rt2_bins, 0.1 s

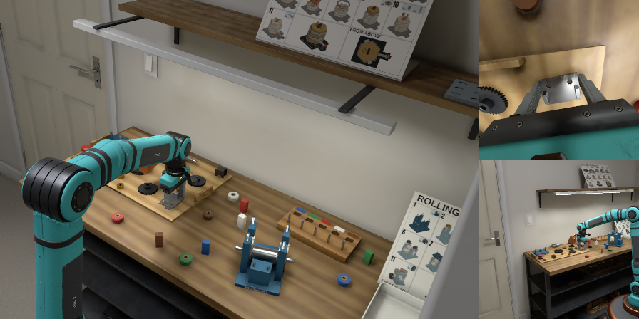R 641 191 23, 0 0 -100, -98 -19 0, 72. Base. Camera -253 -735 1014, 68 51 -53, 64 -77 9

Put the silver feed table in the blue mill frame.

0 128 128 129 128 128 127 112 128 128 128
